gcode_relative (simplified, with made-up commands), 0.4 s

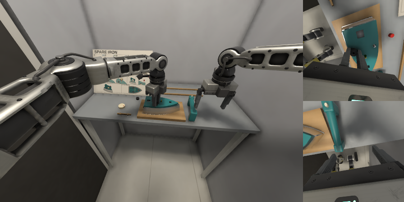R 499 -226 113, 0 0 -100, 3 -100 0, 110. L 537 21 82, 0 1 -100, 86 -52 0, 20. Base. Camera 126 8 413, 79 7 -61, 9 -100 0

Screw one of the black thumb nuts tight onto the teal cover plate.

T2 G91 G1 X0.2 Y0.0 Z0.3 A0.0 B0.1 C-47.9 S15.7
